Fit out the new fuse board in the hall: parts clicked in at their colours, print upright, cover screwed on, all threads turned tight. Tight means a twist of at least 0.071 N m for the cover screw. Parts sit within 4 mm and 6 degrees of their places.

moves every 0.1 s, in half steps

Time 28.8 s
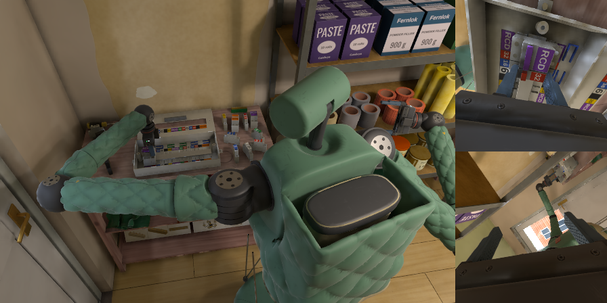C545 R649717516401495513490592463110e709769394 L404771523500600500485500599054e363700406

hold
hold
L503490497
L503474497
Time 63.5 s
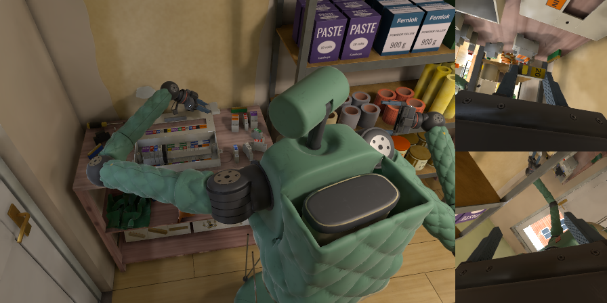C545 R649717516401495513490592463110e708770393 L469750576574565518477500597044e379723451

L531498466491518548500
L536502465492518552500
L533500465494518554500
L530500465494518554500e526430564
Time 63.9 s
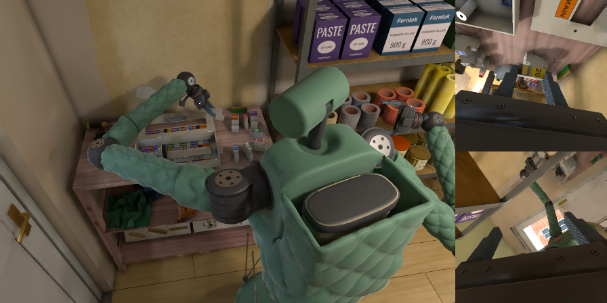C545 R649717516401495513490592463110e708770393 L475751570547588506489499599044e381710461

L531498466495518555500
L530496468498518555500
L530494468501518555500
L529494469502518554500
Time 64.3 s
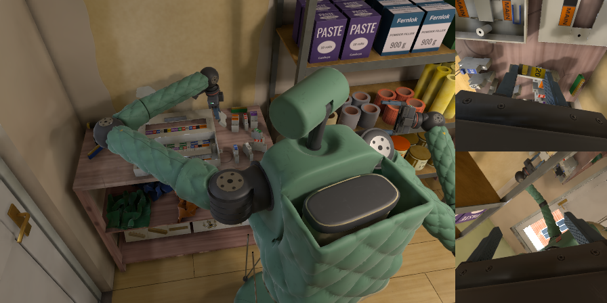C545 R649717516401495513490592463110e709770394 L482751564509600500503499600044e388696474

L530492468504518555500
L531492469505518554500e559438568
L531490472507518552500
L531488472509518552500
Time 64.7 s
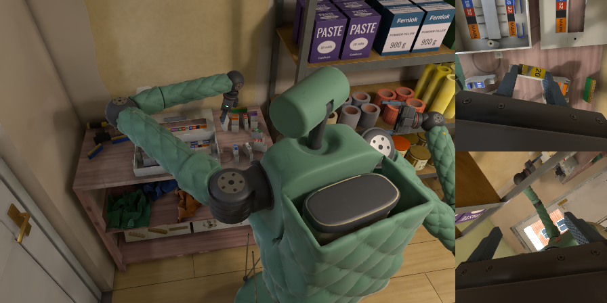C545 R649717516401495513490592463110e708770393 L488750558470595506516499599044e399683487

L529492475509516547500e576436563
L523506480508512537500e567430552
L514528486504508524500e553464540
L506564492503504511500e532520530
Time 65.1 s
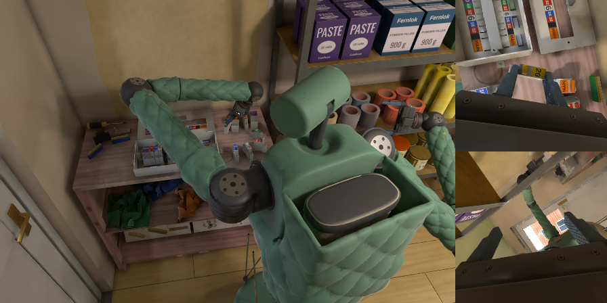C545 R649717516401495513490592463110e708770393 L493752554446583515526500597044e412671497

L499588496e520554523
L497582497e514550517
L500552497
L501524496
